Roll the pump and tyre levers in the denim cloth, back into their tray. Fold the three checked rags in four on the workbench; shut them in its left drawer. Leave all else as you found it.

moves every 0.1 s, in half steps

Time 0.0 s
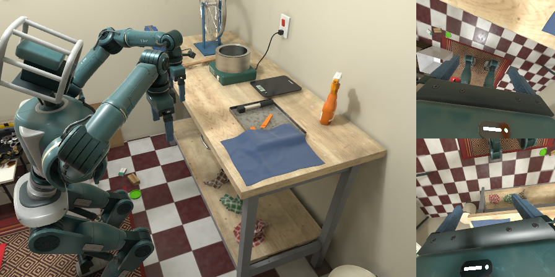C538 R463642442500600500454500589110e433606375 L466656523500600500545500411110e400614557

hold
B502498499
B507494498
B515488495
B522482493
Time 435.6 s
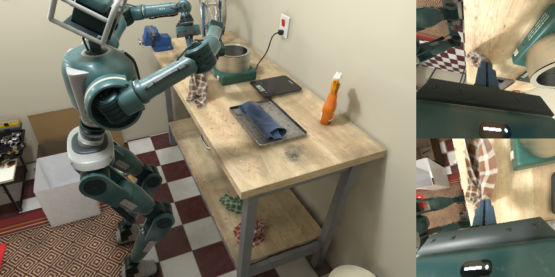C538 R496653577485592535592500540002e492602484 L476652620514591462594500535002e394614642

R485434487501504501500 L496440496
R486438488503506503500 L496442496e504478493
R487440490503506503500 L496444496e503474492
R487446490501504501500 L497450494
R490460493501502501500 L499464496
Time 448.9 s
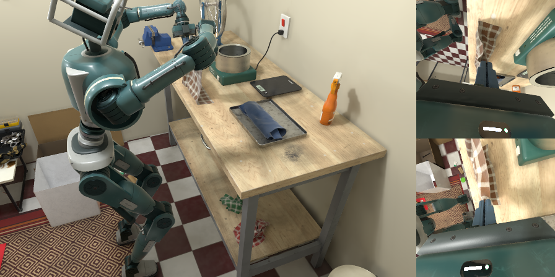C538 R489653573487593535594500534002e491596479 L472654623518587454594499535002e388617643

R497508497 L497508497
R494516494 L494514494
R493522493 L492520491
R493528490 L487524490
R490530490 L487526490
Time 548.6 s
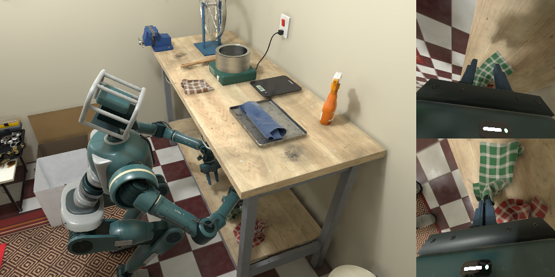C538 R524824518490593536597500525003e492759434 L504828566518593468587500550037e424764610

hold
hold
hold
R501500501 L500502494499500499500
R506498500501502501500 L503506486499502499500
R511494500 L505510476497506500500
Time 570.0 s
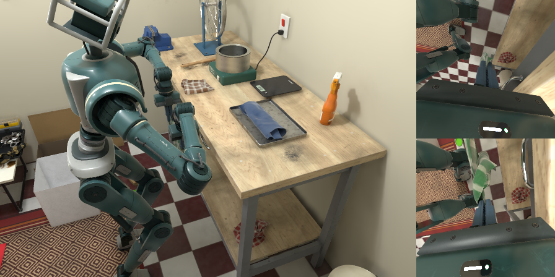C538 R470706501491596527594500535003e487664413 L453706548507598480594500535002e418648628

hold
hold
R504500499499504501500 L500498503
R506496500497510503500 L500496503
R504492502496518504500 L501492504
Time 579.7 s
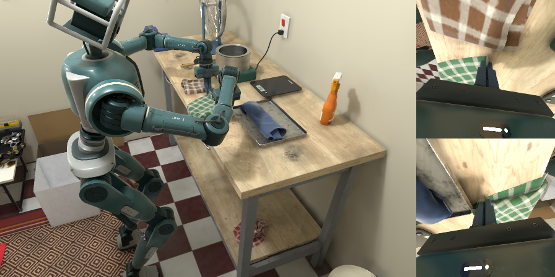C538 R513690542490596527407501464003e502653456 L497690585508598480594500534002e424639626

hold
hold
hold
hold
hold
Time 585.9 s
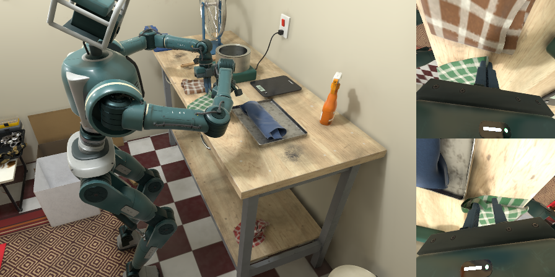C538 R511686541495598517444511418029e503647459 L497690587507598481594500535002e424639627

R503502494504466496500
R504502496504466496500
R504502496506466494500
R506500497506466494500
R504500499506466494500
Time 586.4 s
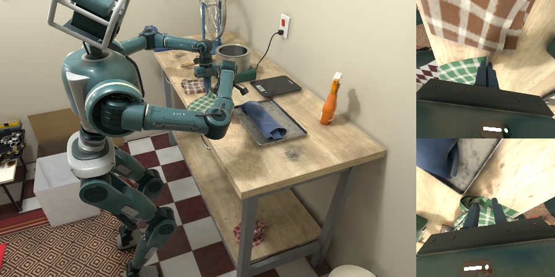C538 R512686540493598520475518405029e503647457 L497690587507598481594500535002e424639627

R506500500506466494500
R506502500506466494500
R506502500506466494500
R506502500507466493500
R506500500507468493500
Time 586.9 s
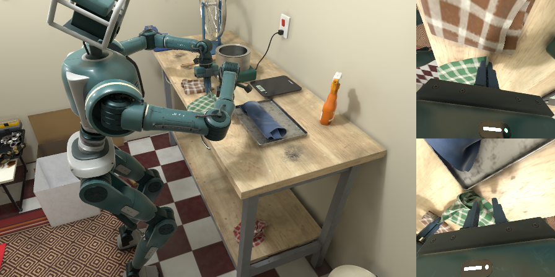C538 R514687540492597523508524403029e504647455 L497690587507598481594500535002e424638627

R506500500506468492500
R504500502504468493500
R503500500503482497500
R501500501501494499500
hold
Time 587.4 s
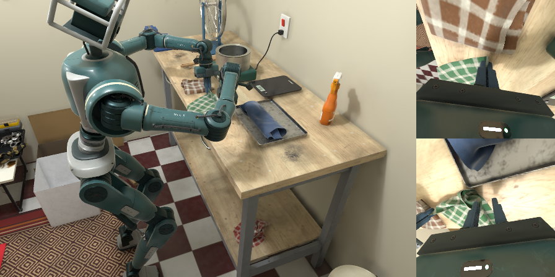C538 R515687540492597525527526407029e504647455 L497690587507598481594500535002e424638627

hold
R503500500503486497500
R504500502506472494500
R504502502507468493500
R504502502507468493500
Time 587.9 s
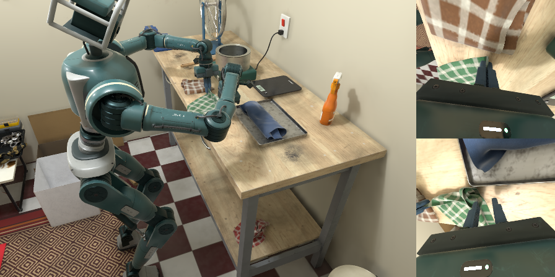C538 R516687541491596527546528416029e504647454 L497690587507598481594500535002e424638627

R506500503506466492500
R506500503506466492500
R504500504507466490500
R504500504507468490500
R503500503507468490500
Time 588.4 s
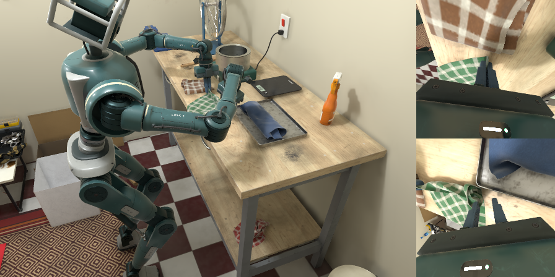C538 R517687542490595529570528434029e504647454 L497690587507598481594500535002e424638627

R504500504507466490500
R504498504507466490500
R503498506507468493500
R501498504507468490500
R501500504507468490500
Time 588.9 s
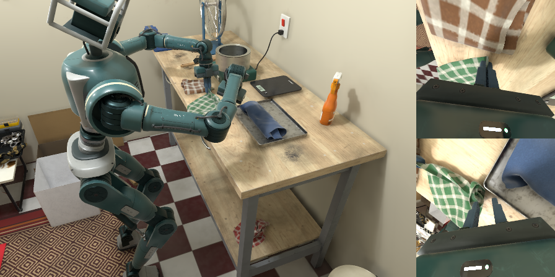C538 R518686543489594533591523465029e504648454 L497690587507598481594500535002e424638627

R503500503507468490500
R503500506509468489500
R503498506509468489500
R500498506509468489500
R500498506509468489500
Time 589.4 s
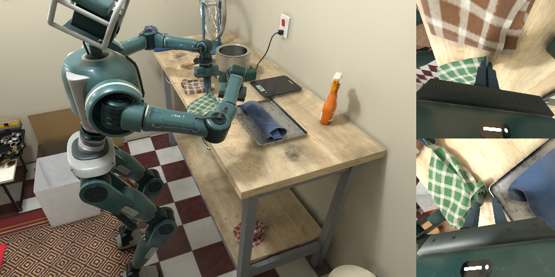C538 R518686545488592537599515496029e503648453 L497690587507598481594500535002e424638627

R500498506509468489500
R500498506509468489500
R500498506507468487500
R501498504506470489500
R500498503506474492500
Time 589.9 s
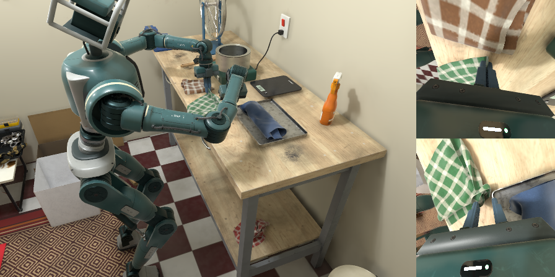C538 R518686546486591539596503526029e503648454 L497690587507598481594500535002e424638627

R500498503504482493500
R500500503503490494500
R499500501501494499500
hold
hold
hold
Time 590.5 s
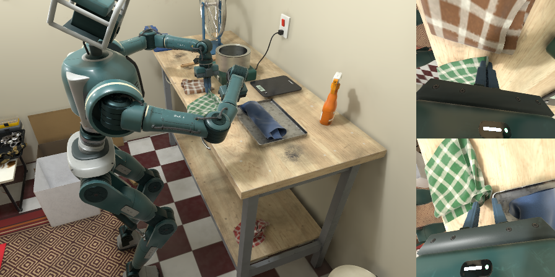C538 R518685546485591540594500534029e503649454 L497690587507598481594500535002e424638627

R501496499
R500492497
R500486494499500499500
R500480492
R499476490499500499500
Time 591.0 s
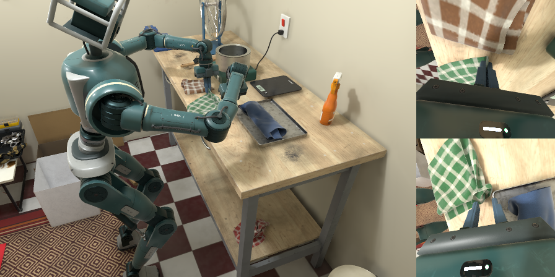C538 R518682545486591539594500534029e504647453 L497690587507598481594500535002e424638627

R493476487497500500500
R485480484493500498500
R479488484492500497500
R476494487493500498500
R479498490494500497500
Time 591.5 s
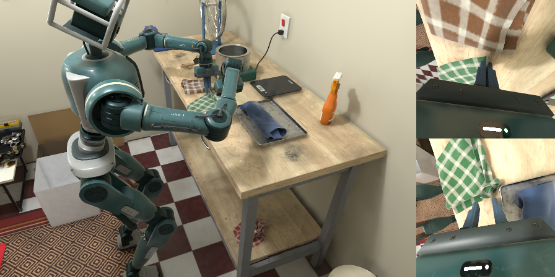C538 R513678541488593534594500534029e504644451 L497690587507598481594500535002e424639627

R486498494
R492498497497500500500
R496500498
hold
hold
R500500500500496500495
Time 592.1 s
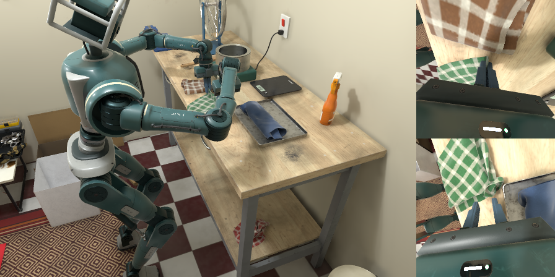C538 R512678540489594532594500534029e504644450 L497690587507598481594500535002e424638627

R500500503500490497500
R500502506502482493500
R501502507502476493500
R503502506502470490500
R504502507502468490500
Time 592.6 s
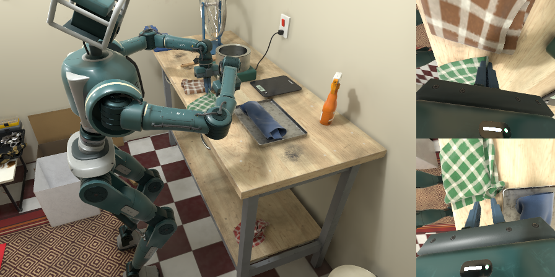C538 R512678541488594531588495548024e504643452 L497690587507598481594500535002e424638627

R503502509502468490500
R501502510502466490500
R503502509502466490500
R504502507502466490500
R504502507503466489500
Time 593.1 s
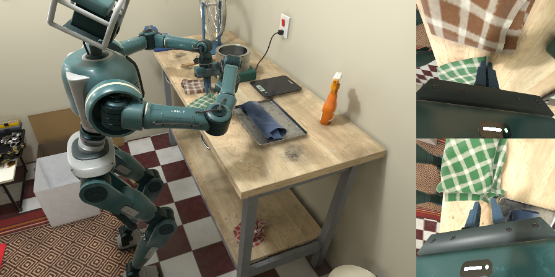C538 R513679544488595529564486576024e504642456 L497690587507598481594500535002e424638627

R501502507503468489500
R503502509502468490500
R503502509502466490500
R503502509502466490500
R503502509502466490500
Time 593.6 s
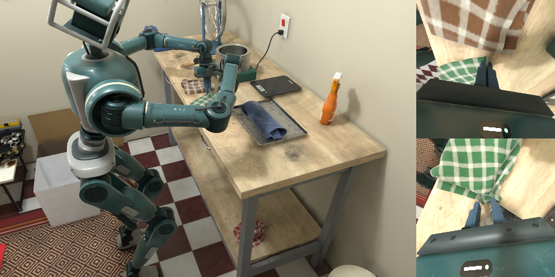C538 R513680546488596527535479591024e504641459 L497690587507598481594500535002e424638627

R504502507502468490500
R501502507503468489500
R501502507503468489500
R503504506502468490500
R504504507502466490500
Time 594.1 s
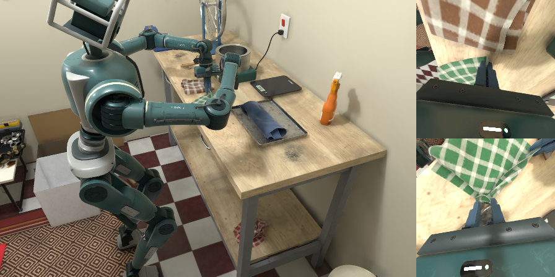C538 R514680548490596525506475597024e504641462 L497690587507598481594500535002e424638627

R504504507502466490500
R503508509502470490500
R503514511500474492500
R503518511500478494500
R501518510500482494500
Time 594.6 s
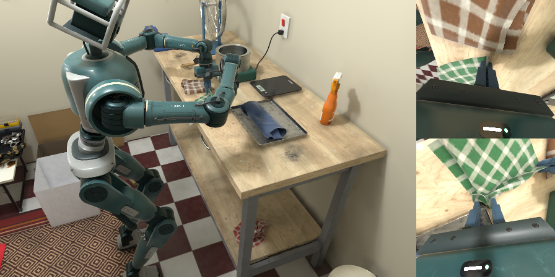C538 R515683551491597523474475593024e503641465 L497690587507598481594500535002e424638627

R500514506500486494500
R500510503500490497500
hold
hold
hold
R500502500
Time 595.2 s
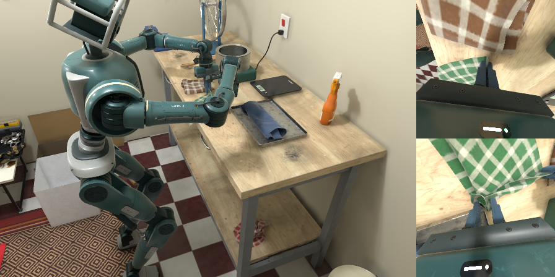C538 R515685552492597522466476591024e503642466 L497690587507598481594500535002e424638627

R501506501
R500512503
R499514501500502500500
R499510501
R500506500
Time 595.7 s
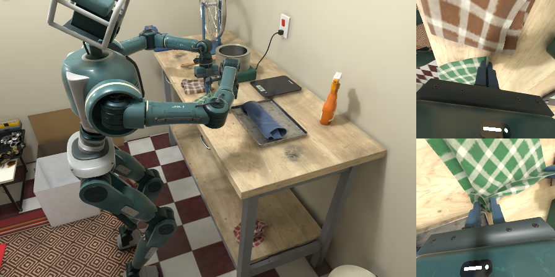C538 R515688552492597522467476591024e503643467 L497690587507598481594500535002e424639627

R500504500
hold
hold
R500500500500500500495
hold
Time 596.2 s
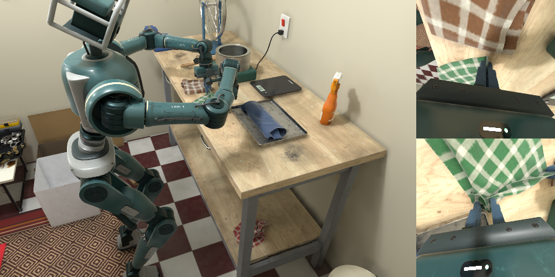C538 R515689552492597523467476591019e503643467 L497690587507598481594500535002e424638627

R500500500500500500495
hold
R500500500500500500496
hold
R500500500500500500497
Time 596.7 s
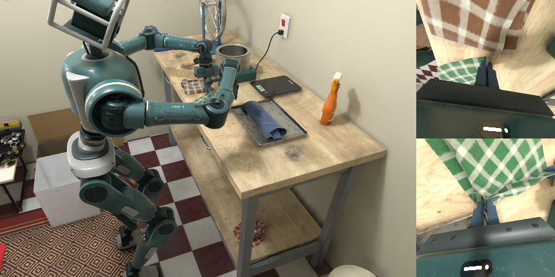C538 R515689552492597523467476591010e503643467 L497690587507598481594500535002e424638627

hold
R500500500500500500497
hold
hold
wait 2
R500500500500500500505
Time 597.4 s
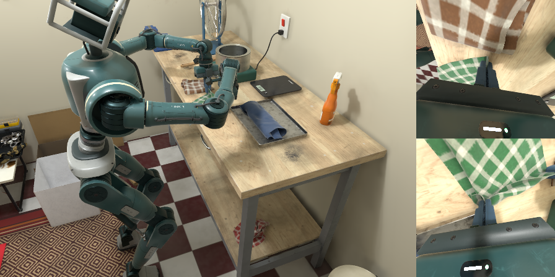C538 R515689552492597523467476591002e503643467 L497690587507598481594500535002e424638627

hold
hold
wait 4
R500498500501504501500
R499494499500508503500
R499490496500516506500
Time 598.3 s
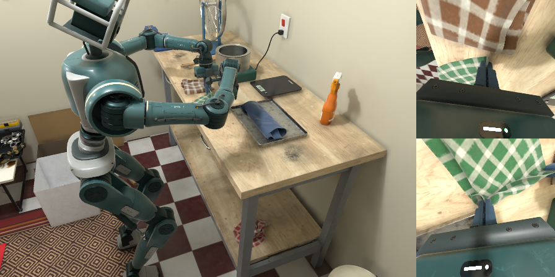C538 R515688552491597523470475592003e503643466 L497690587507598481594500535002e424638627

R499486496501524507500
R497484494503528509500
R496484493503530509500
R497486491501532510500
R499488493501530510500
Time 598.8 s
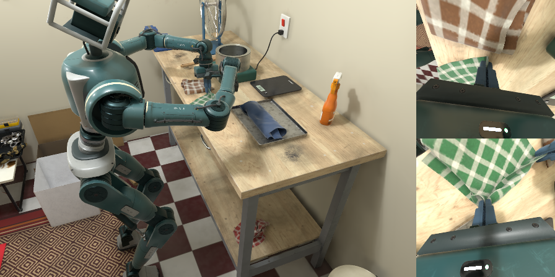C538 R514684550490596527494473596003e504643462 L497690587507598481594500535002e424639627

R499490493500530511500
R499494490500530511500
R499496490500530511500
R500498492500530511500
R500498492501530510500
